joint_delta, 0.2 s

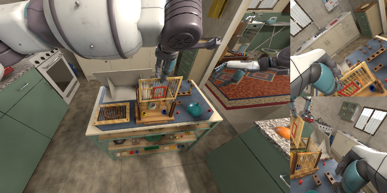R joints 105 104 -83 109 129 -44 -39, 555 -543 282, 15 27 -95, 85 47 26, 26, tips 21 35 153, 30 81 155, 6 82 155. L joints 127 13 -84 119 66 -98 94, 551 -181 372, 3 4 -100, -99 17 -2, 0, tips 22 -48 153, 30 -69 155, 6 -67 155. Torso joints 452. Base. Head -14 46. Camera 209 -19 630, 68 -16 -72, -24 -97 0

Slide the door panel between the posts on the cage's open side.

Rt500500500i500500499m500499500 L491501488511478507497499t501489497i500506498m500505498 B500500500
